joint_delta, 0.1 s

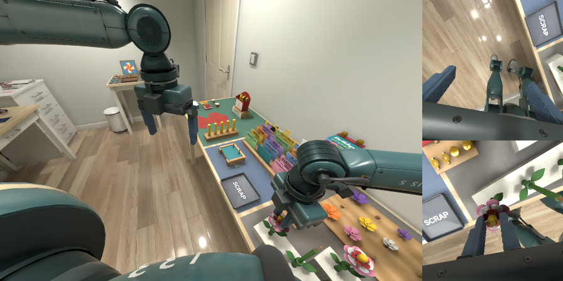R joints 98 34 -101 125 -88 81 -29, 331 -90 161, 0 -1 -100, -86 -50 1, 22. L joints -29 130 51 119 127 -85 54, 353 222 341, 0 0 -100, 0 -100 0, 110. Torso joints 430. Base. Camera 110 29 550, 74 27 -62, 34 -94 0

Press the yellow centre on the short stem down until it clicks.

R508501509501513507498500 B500500500
